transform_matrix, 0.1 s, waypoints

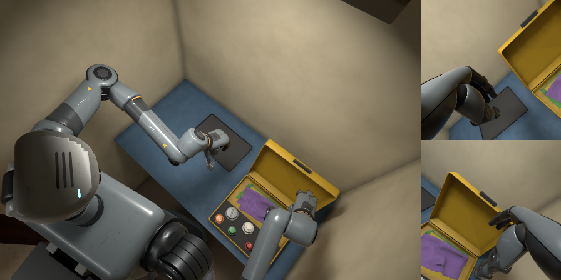R 379 -441 372, 0 0 -100, 99 -16 0, 88, tips 16 -4 123, 28 98 125, 6 103 125, -18 103 121. L 445 -107 364, 0 0 -100, -93 36 0, 18, tips 17 -29 123, 25 -64 125, 6 -64 125, -13 -40 67. Camera 102 -263 1261, 37 21 -91, 50 -87 0
right matrix: 0.163 0.987 0.004 0.379 0.987 -0.163 0.004 -0.441 0.005 0.004 -1.000 0.372; gripper: 0.088; thumb: 0.016 -0.004 0.123; index: 0.028 0.098 0.125; middle: 0.006 0.103 0.125; ring: -0.018 0.103 0.121
left matrix: -0.358 -0.934 0.002 0.445 -0.934 0.358 0.002 -0.107 -0.003 -0.001 -1.000 0.364; gripper: 0.018; thumb: 0.017 -0.029 0.123; index: 0.025 -0.064 0.125; middle: 0.006 -0.064 0.125; ring: -0.013 -0.040 0.067

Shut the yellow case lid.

right matrix: 0.164 0.986 0.009 0.396 0.986 -0.164 0.003 -0.437 0.004 0.008 -1.000 0.381; gripper: 0.066; thumb: 0.016 0.009 0.124; index: 0.027 0.087 0.125; middle: 0.006 0.092 0.125; ring: -0.017 0.092 0.121
left matrix: -0.358 -0.934 0.002 0.445 -0.934 0.358 0.002 -0.107 -0.002 -0.001 -1.000 0.363; gripper: 0.019; middle: 0.006 -0.064 0.124
